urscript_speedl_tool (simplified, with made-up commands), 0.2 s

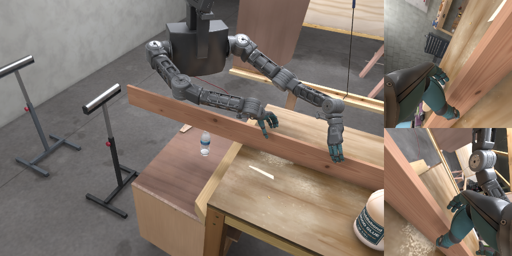R 405 944 1143, 44 87 -24, 48 0 88, 77, tips 15 1 124, 21 93 125, 4 92 125, -12 92 122. L 689 945 983, 45 86 -25, 48 0 88, 76, tips 15 -1 124, 21 -93 125, 4 -91 126, -12 -90 122. Base. Camera 2079, 1 63 78, 100 -2 0

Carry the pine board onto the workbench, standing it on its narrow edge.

right: speedl(in_tool([-0.046, -0.001, -0.174, 0.00, 0.00, 0.00]), a=5)
right: rq_move(41)
right: set_thumb([0.000, 0.000, 0.000])
right: set_index([0.000, 0.000, 0.000])
right: set_middle([0.000, 0.000, 0.000])
right: set_ring([0.000, 0.000, 0.000])
left: speedl(in_tool([-0.045, -0.001, -0.170, 0.00, 0.00, 0.00]), a=5)
left: rq_move(43)
left: set_thumb([0.000, 0.000, 0.000])
left: set_index([0.000, 0.000, 0.000])
left: set_middle([0.000, 0.000, 0.000])
left: set_ring([0.000, 0.000, 0.000])
set_base([0.000, 0.000, 0.00])
